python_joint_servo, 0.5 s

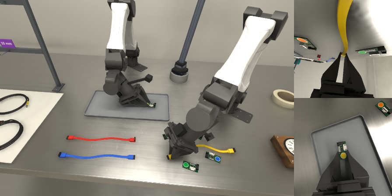R joints 34 26 111 39 56 97, 288 17 18, -26 50 -82, 88 48 2, 24. L joints 2 5 132 6 69 -25, 425 245 13, 55 -37 -75, 56 83 0, 13. Camera 713 364 512, -59 -49 -65, -65 76 2
right.servo_j([0.601, 0.445, 1.936, 0.674, 0.972, 1.692])
right.gripper.move(0.024)
left.servo_j([0.033, 0.088, 2.308, 0.099, 1.210, -0.443])
left.gripper.move(0.013)

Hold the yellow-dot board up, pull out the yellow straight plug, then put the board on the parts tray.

right.servo_j([0.598, 0.448, 1.934, 0.676, 0.968, 1.692])
right.gripper.move(0.014)
left.servo_j([0.032, 0.089, 2.308, 0.099, 1.208, -0.441])
left.gripper.move(0.003)
